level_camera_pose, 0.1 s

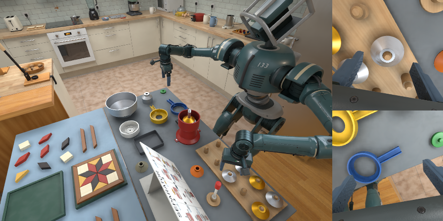R -21 567 1013, -1 100 0, -29 0 96, 110. L 271 700 408, -1 100 0, -96 -1 28, 77. Base. Camera 779, -2 64 77, 100 4 0
R495642503499600500471500596110 L568675352499600500404499528077 B500500500

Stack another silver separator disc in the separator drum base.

L568680352
